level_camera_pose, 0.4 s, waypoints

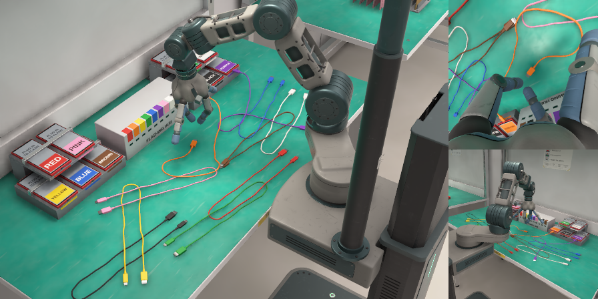R -87 1102 1457, 13 99 3, -90 10 43, 7, tips 0 -13 157, 124 0 138, 0 13 157, -124 0 138. Base. Camera 1201, 0 64 77, 100 0 0
R478776614513599503410510543007t500500500i500500500m500500500r500500500 B500500500

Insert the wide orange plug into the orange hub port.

R478778620505598518403500525006
